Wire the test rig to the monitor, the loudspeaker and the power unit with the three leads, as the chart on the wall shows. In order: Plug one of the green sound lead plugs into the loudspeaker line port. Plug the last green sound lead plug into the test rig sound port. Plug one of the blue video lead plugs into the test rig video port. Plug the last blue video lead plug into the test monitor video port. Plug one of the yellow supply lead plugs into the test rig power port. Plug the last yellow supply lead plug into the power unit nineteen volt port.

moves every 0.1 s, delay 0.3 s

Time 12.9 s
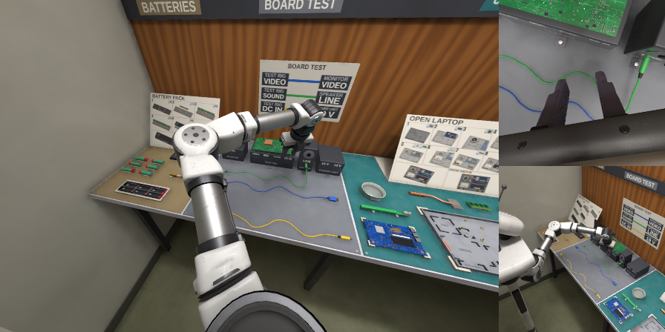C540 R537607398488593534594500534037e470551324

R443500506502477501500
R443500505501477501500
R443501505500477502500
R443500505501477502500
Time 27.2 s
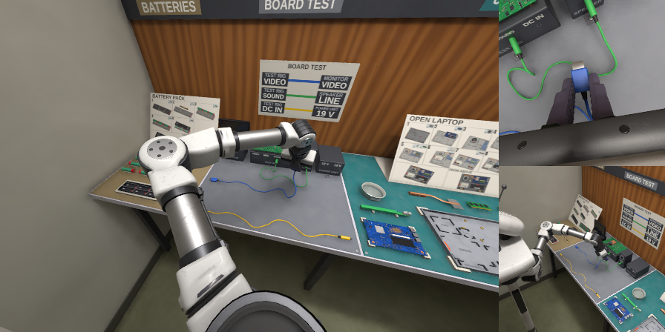C540 R545613384515591539593501463019e457555318

R449500524500494500500
R450504524500496500500
R453510525
R463522524500498501500
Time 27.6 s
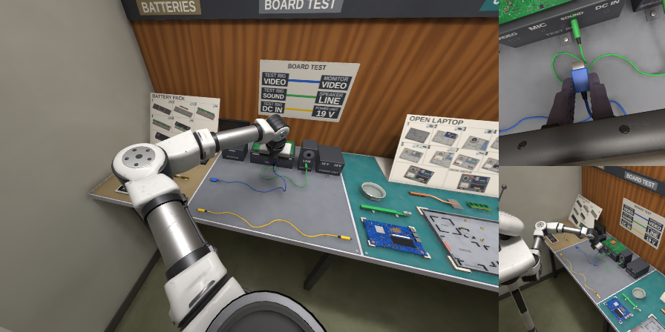C540 R523613394510591541597500475019e449557311

R473531522
R486530516
R494523509501500500500
R500512504
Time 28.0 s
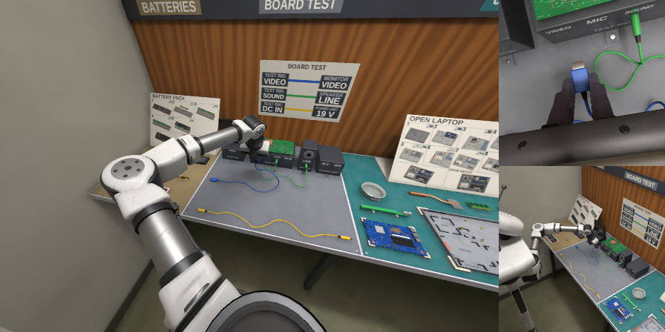C540 R507621403508591541598501478019e445563310

R501505501
hold
hold
R502500507
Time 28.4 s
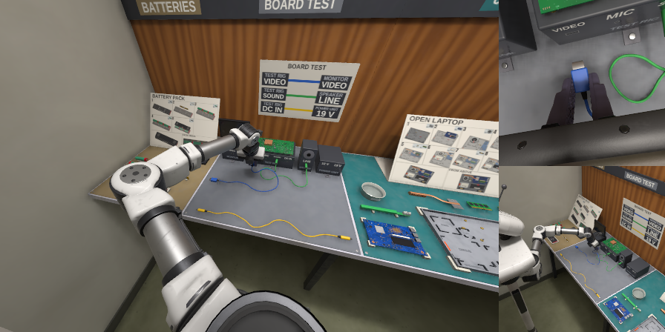C540 R506627406508591541598501478019e445566311

R504500515500501499500
R505501518
R504500517
R504499514500500500500
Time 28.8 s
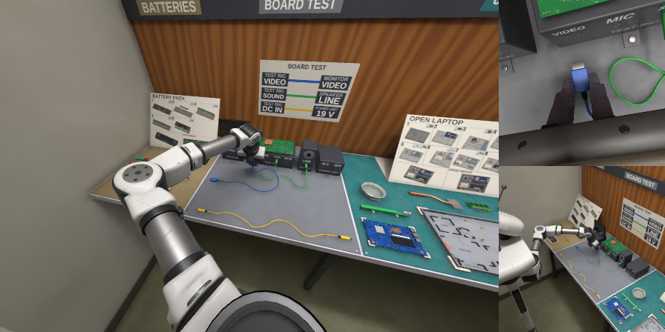C540 R506628408508591541598501478019e446567312

R503500511
R502500509
R502500510
R503500514
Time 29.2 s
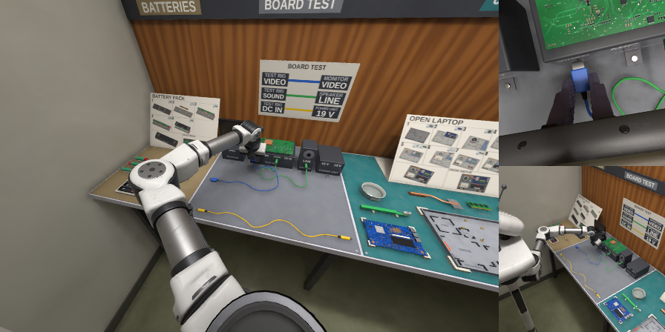C540 R508628414509591540597500477019e451568316

R504500516
R504501517
hold
R503501514
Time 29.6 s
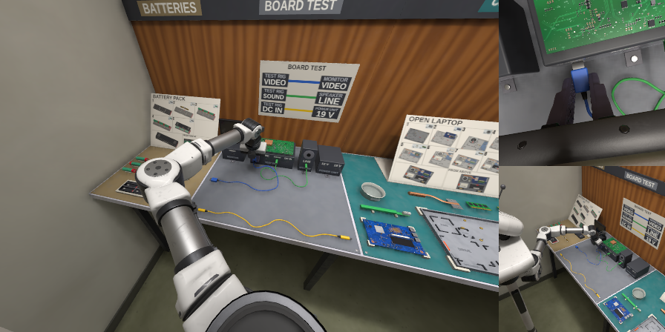C540 R508628415509592537597500477019e453569318

R502501511
R502501509
R502501507
hold
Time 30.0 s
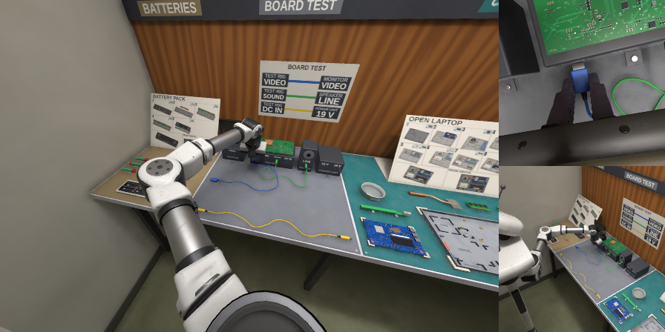C540 R508628415509592537597500477019e453569318

hold
R500500501
R499500494
R497500487
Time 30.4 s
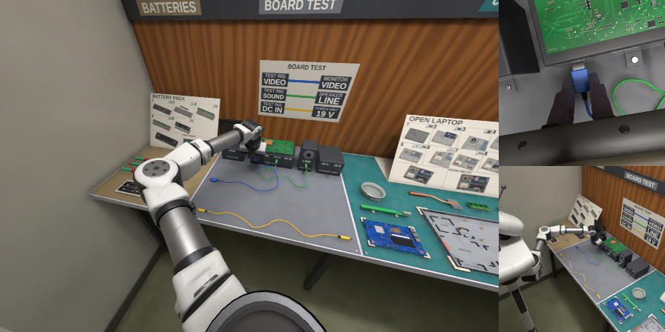C540 R508628415509592539597500477019e452569318

R495500482
R495500482500499500500
R495500485
R497500490
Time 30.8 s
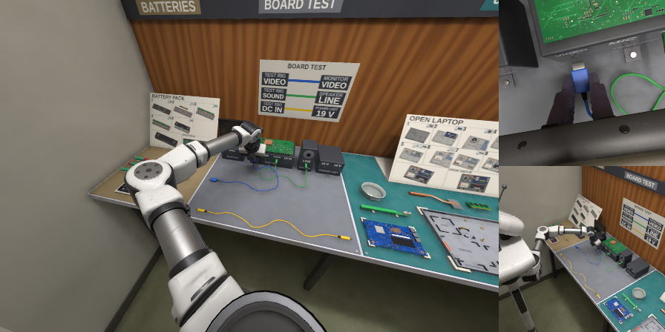C540 R507628410509591541597500478019e448568314

hold
hold
hold
hold
